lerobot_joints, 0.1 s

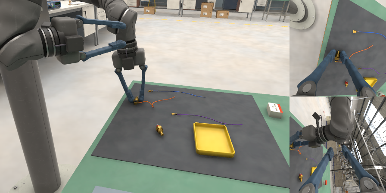R joints 125 12 142 128 51 147 39, 492 -314 241, 79 62 0, 0 0 100, 30. L joints 83 -23 -100 49 108 -92 12, 533 -233 17, 17 0 -99, 99 1 17, 17. Camera 582 -906 365, -3 89 -46, 100 4 3
{"right_j1.pos": 125.1, "right_j2.pos": 12.4, "right_j3.pos": 142.2, "right_j4.pos": 128.2, "right_j5.pos": 51.5, "right_j6.pos": 147.2, "right_j7.pos": 38.6, "right_grip.pos": 24, "left_j1.pos": 83.0, "left_j2.pos": -22.6, "left_j3.pos": -100.0, "left_j4.pos": 49.5, "left_j5.pos": 107.7, "left_j6.pos": -92.2, "left_j7.pos": 12.3, "left_grip.pos": 13}

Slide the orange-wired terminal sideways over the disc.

{"right_j1.pos": 125.1, "right_j2.pos": 12.4, "right_j3.pos": 142.2, "right_j4.pos": 128.2, "right_j5.pos": 51.5, "right_j6.pos": 147.2, "right_j7.pos": 38.6, "right_grip.pos": 24, "left_j1.pos": 83.0, "left_j2.pos": -22.6, "left_j3.pos": -100.0, "left_j4.pos": 49.5, "left_j5.pos": 107.7, "left_j6.pos": -92.2, "left_j7.pos": 12.3, "left_grip.pos": 25}
